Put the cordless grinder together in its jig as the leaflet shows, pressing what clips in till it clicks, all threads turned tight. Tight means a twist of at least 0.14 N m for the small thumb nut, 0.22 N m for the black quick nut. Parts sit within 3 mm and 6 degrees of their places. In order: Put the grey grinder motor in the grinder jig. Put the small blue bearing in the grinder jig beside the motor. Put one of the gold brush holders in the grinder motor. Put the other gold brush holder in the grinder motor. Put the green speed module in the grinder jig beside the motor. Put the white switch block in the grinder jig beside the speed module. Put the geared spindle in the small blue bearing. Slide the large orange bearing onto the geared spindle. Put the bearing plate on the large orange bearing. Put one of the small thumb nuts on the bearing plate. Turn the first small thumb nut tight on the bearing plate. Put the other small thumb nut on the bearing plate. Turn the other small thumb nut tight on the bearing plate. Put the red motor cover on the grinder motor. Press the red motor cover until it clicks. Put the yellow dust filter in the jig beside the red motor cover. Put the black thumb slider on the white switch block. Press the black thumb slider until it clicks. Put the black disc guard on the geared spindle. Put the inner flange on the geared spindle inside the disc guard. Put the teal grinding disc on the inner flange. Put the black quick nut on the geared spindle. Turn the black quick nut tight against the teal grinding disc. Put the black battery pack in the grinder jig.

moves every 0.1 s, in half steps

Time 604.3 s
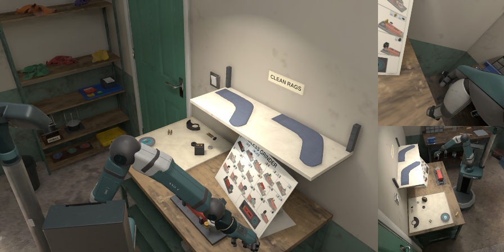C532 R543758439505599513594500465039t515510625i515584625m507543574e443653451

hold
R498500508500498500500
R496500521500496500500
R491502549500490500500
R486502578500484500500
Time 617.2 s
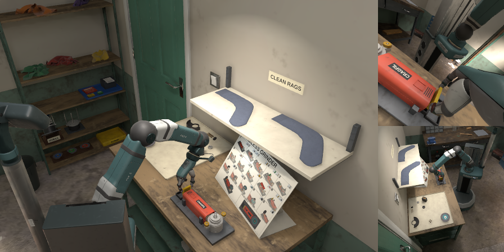C532 R488764526507599490418499443026t515518624i515574625m507545563e451668497

R500512500
hold
hold
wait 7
R500502500
R500504500499500502500
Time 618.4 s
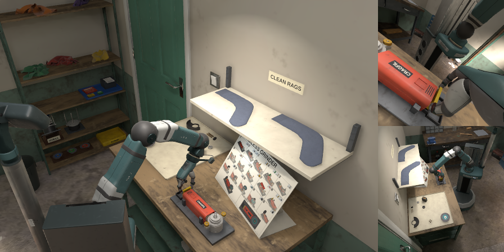C532 R488766526507599490418500443026t515518624i515574625m507545563e451668497

R502506501498500503500
R502508501498498503500
R502508501498498503500
R500506500
hold
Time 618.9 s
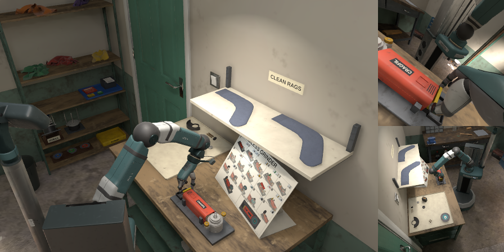C532 R488767526504599488418497442026t515518624i515574625m507545563e453670499

R500500500
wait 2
R500502500
R500506500
R500514500
R500518500
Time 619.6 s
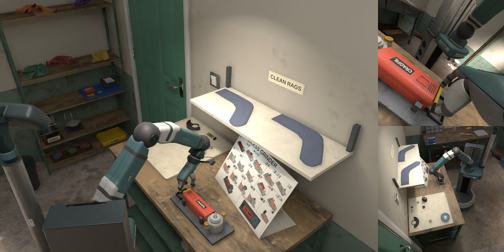C532 R488769526504599488418497442026t515518624i515574625m507545563e453671499

R500516500t502511498
R500510500t502508499i501492499
Rt500503500i500497500
Rt499499500i500501500
Rt499497500i500503500
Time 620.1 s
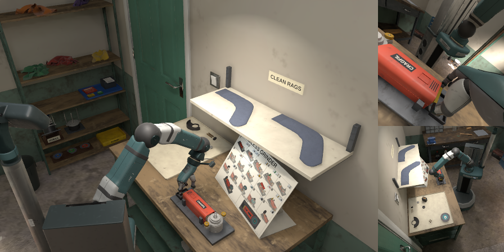C532 R488771526504599488418497442027t515518624i515575625m507545563e454672500

Rt499496500i500504500
Rt500496500
Rt500498500m500499503
Ri500501500m500500506
Ri500501500m500500507
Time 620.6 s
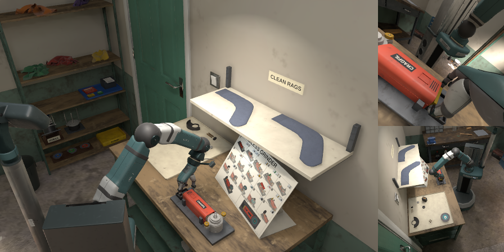C532 R488771526504599488418497442033t515513624i515579625m507544566e454672500

R500498500m500500506
R500494500m499499505
R500488500m499500504
R500484500
R500486500m500500501
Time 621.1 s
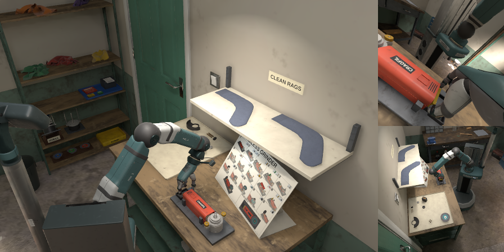C532 R488769526504599488418497442033t515513624i515580625m506544574e453671499

R500490500
hold
hold
hold
R501492498
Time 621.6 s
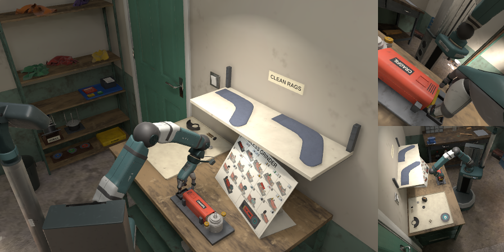C532 R488768526504599488418497442033t515513624i515580625m506543574e453671499

R501480498
R500462500499504497500
R499450502500506493500t500506500i500495500
R501458503500512484500t500510500
R501474503500520477500t500505500i500495500
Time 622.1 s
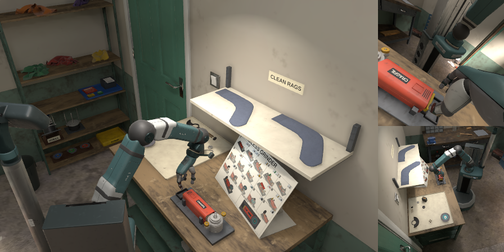C532 R489758526511599488415503447025t515520624i515576626m506543574e449666496

R500490504500524472500t500504500i500495500
R501498505503526472500t500503500i500495500
R501502505503528472500
R501502505505528473500i500497500
R501502505506530475500t500503499i500496499
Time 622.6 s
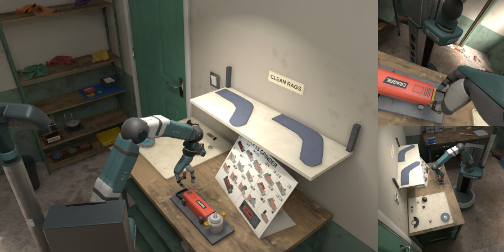C532 R489758528532594485408526469019t515523624i515570626m506543574e444661492

R502500504506530475500t500499500i500499500
R505500503507530476500t500501500
R504502505509530477500t500500501
R502502504509532477500
R502502504511532478500
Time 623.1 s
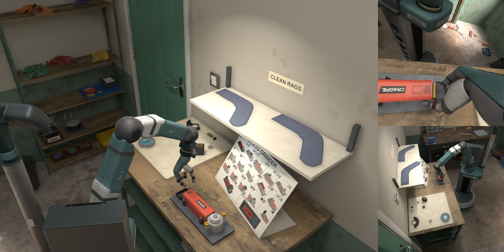C532 R491758529546587480411546497018t515524625i515570626m506543574e439658488

R504500505510532480500
R504500505511532481500
R504502505513532482500
R504502505513532482500
R504500505515534483500
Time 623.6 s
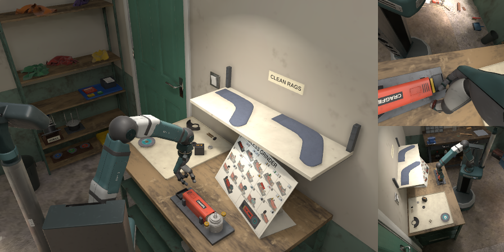C532 R492758530553581474423558527018t515524625i515570626m506543574e435655484

R506500506515534483500
R504502505516532486500
R504500505516532486500
R504500505517534487500
R504500505519534488500
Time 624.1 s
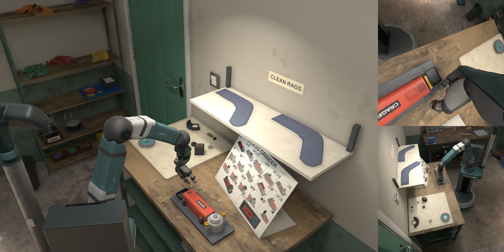C532 R493758531554578470444561556018t515524625i515570626m506543574e432652480

R504500505519532488500
R504502505520532491500
R504500505520532491500
R504500505521532492500
R504500505521532492500
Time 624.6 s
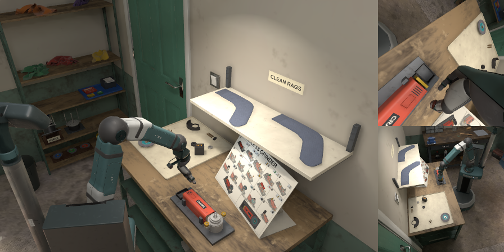C532 R494758532552580468468552579018t515524625i515570626m506543574e429651477

R504500505523532493500
R504500505522532495500
R504498505524530496500
R504498505524530496500
R505500503525530497500
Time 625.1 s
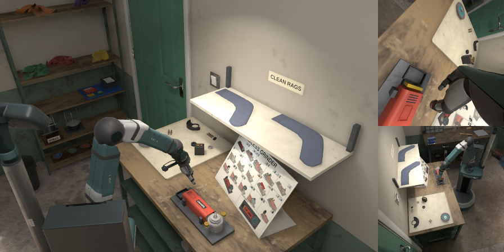C532 R495759533547583471492537592018t515524625i515570626m506543574e426649473

R505500503525530497500
R505500503528528496500
R505500503527528498500
R506500501527528498500
R506500501529528499500
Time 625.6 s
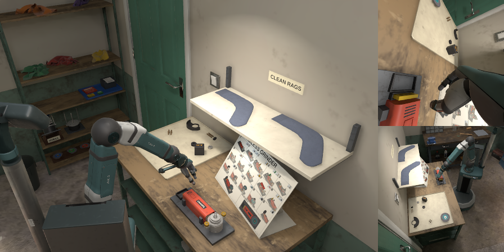C532 R497759534542588480520512597018t515524625i515570626m506543574e424649471

R504500500529526499500
R503500502526524499500
R503500502523520500500
R503500499517514499500
R503500499510508499500
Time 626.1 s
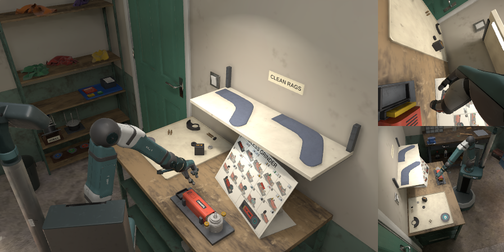C532 R498759535540591492537492593018t515524625i515570626m506543574e424648470

hold
hold
hold
hold
B500500503
B500500513
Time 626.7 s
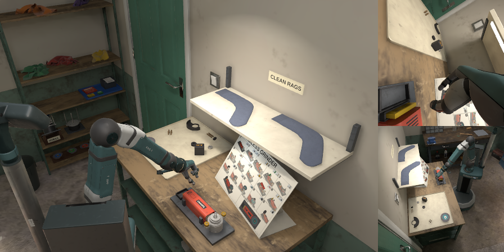C532 R497759535540591492537492593018t515524625i515570626m506543574e424648470

B500500528
R499500502 B500500544
B500500557
R497500501 B500500567
B500500574
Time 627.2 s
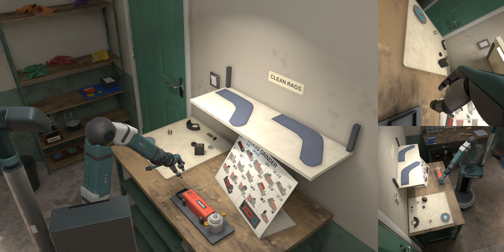C532 R479759550541591500519492598018t515524625i515570626m506543574e419648472

B500500578
R499500502500500500500 B500500579
B500500576
B500500570
B500500559
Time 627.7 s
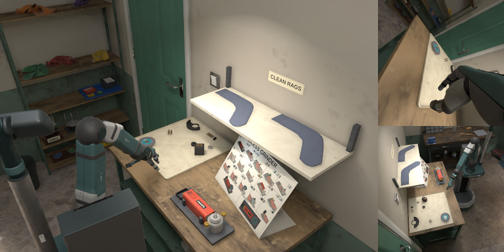C532 R448759564539591510493492599018t515524625i515570626m506543574e411648473

B500500548
R503500499 B500500534
B500500519
hold
hold
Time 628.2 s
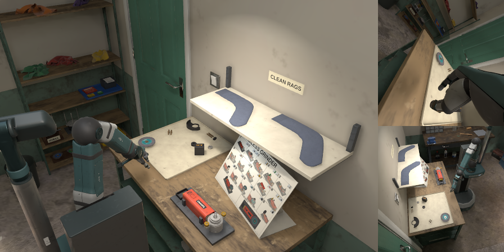C532 R438759566539591514484492598018t515524625i515570626m506543574e408648473

R500500500
hold
hold
B502500500
B508500500
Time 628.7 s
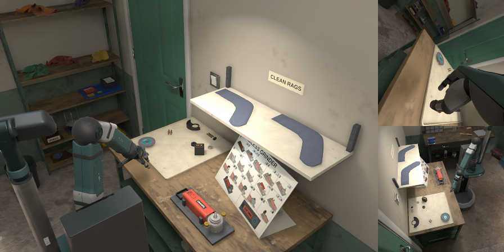C532 R438759567538591514485492598018t515524625i515570626m506543574e408648473

B517500500
B527500499
B536500499
B544500498
B551500498
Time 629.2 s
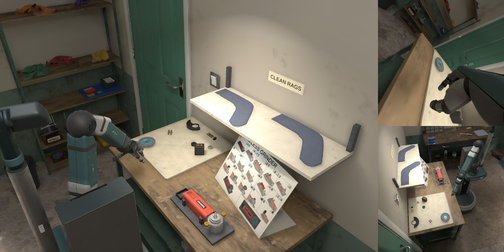C532 R428759580538591514485492599018t515524625i515570626m506543574e399648485

B558500497
B564500497
B569500497
B571500497
B574500497
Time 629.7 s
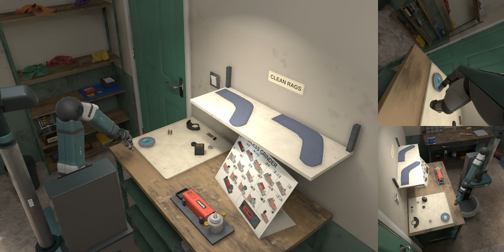C532 R410759607539591513486492599018t515524625i515570626m506543574e381648511

B575500497
B575500497
B573500497
B570500497
B566500497
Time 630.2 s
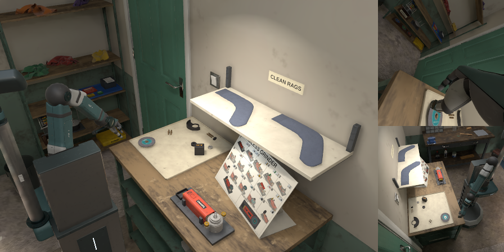C532 R391759635539591513487492599018t515524625i515570626m506543574e359648542

B561500497
B556500497
B549500498
B541500498
B533500499
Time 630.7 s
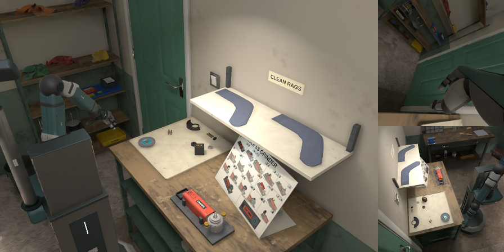C532 R376759658539591512488492599018t515524625i515570626m506543574e344648564

B524500499
B514500500
B505500499
B500500494
B499500486
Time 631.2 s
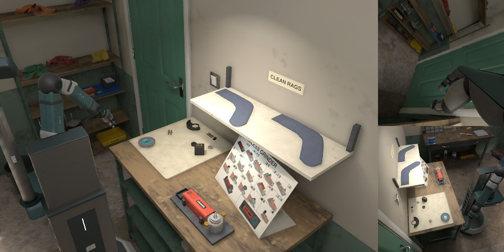C532 R375759662539591512489492599018t515524625i515570626m506543574e340648570

B500500475
B500500465
R502500501 B500500454
R503500499 B500500446
B500500438
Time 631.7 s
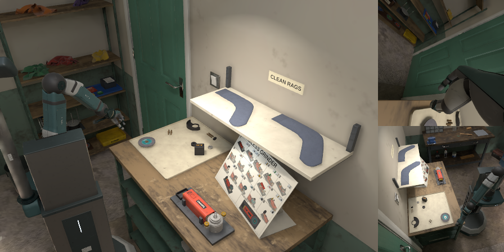C532 R393759656540591506504492600018t515524625i515570626m506543574e344648570

R500500500500500500500 B500500432
B500500426
R501500498 B500500421
B500500417
B500500415
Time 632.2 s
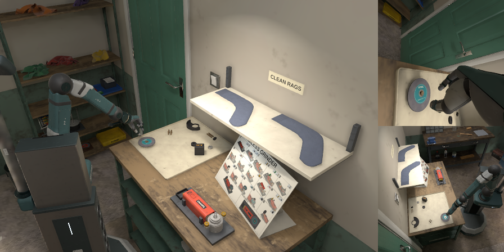C532 R422759638541591495531492595018t515524625i515570626m506543574e352648568

B500500414
B500500413
B501500414
B501500416
B500500421
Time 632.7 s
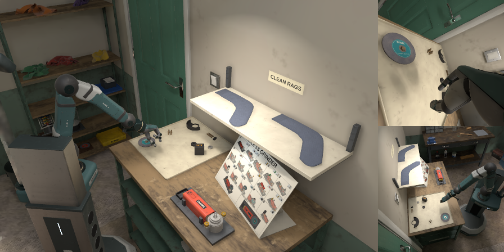C532 R448759610537591483558492581018t515524625i515570626m506543574e361648564

B500500426
B500500432
B500500438
B500500446
B500500454
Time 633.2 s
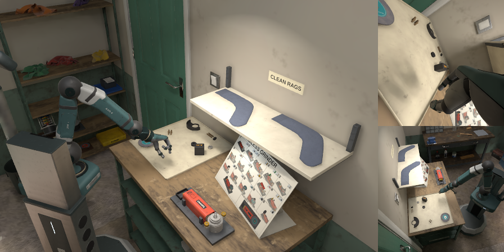C532 R461759584532591475574492566018t515524625i515570626m506543574e366648559

R500500500 B500500464
B500500474
R499500502 B500500484
hold
hold
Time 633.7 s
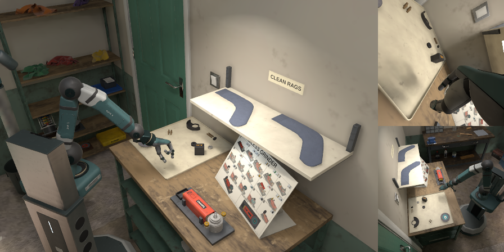C532 R464759576531591473579492561018t515524625i515570626m506543574e367648557

hold
R500504504 B500500500
R502510513500496500500
R505518538500490500500
R510522565500486500500
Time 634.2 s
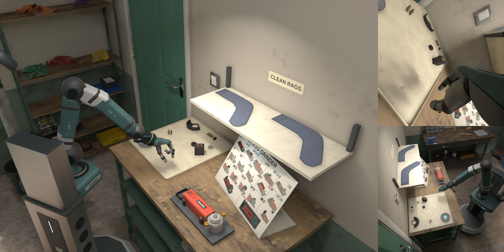C532 R464762581532591474576492565018t515524625i515570626m506543574e370649558

R513524587500480500500
R513522602500478500500
R515522610501478498500
R519522612501478498500
R527520610501480498500
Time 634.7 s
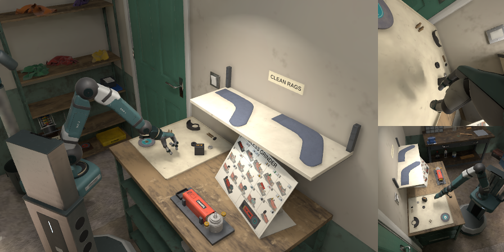C532 R470767606536591480563492577018t515524625i515570626m506543574e381654567

R536518606500482500500
R549516600500486500500
R562514591501490498500
R575510581
R585506572501496498500
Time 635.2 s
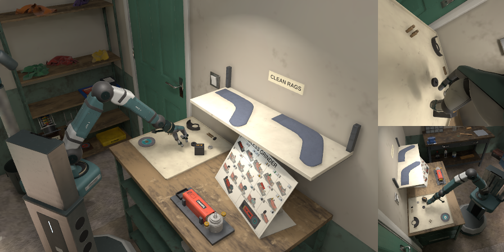C532 R485771629538591483556492583018t515524625i515570626m506543574e394663579

R592504565
R595502560
R598502557
R600502556
R598502555
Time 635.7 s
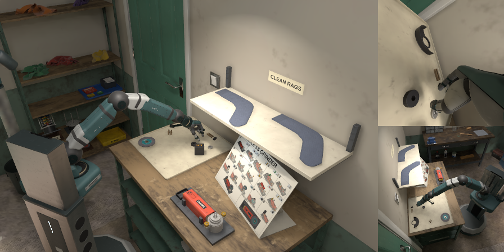C532 R510772644538591483555493583018t515524625i515570626m506543574e408680587

R598502555
R591502551
R579502543
R555500529
R531498514
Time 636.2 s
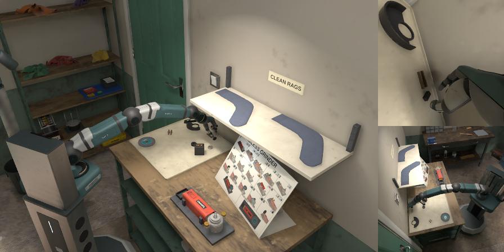C532 R528773654538591483555492583018t515524625i515570626m506543574e420707594

R513498506
hold
hold
hold
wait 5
R500504500
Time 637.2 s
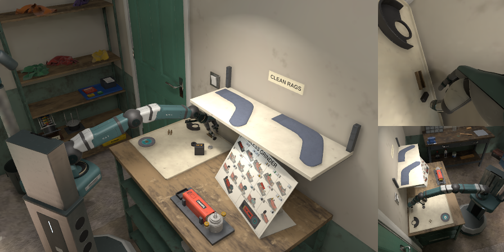C532 R529772655539591483555492583018t515524625i515570626m506543574e420710594

R498510499502502501500
R498522496
R498532496
R499534497
R498532499
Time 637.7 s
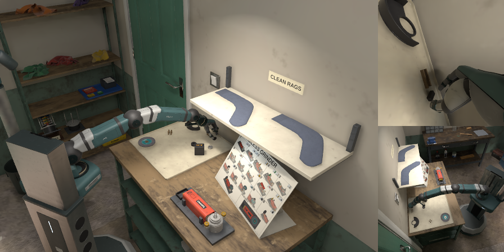C532 R529778654538591484556491582018t515524625i515570626m506543574e421711594

R498522499
R500512500
hold
Rt500500499
hold
Rt500506500i500494500
